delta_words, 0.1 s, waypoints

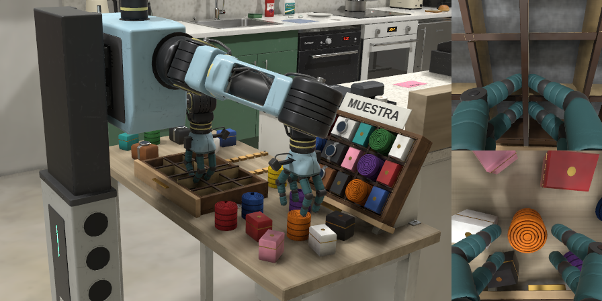R 179 575 1330, 0 100 0, -55 0 83, 55, tips 19 -36 131, 19 35 131, -19 35 131, -19 -35 131. L -67 611 1596, -2 100 3, 54 4 -84, 0, tips 19 6 130, 19 -9 131, -19 -8 131, -19 7 130. Base. Camera 662, 0 32 95, 100 -1 0

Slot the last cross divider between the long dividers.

R left 1 tipaway 0 open 1t500500500i500500500m500500500r500500500 L down 9 tipaway 0t500476485i500539470m500538469r500464471 B501500500
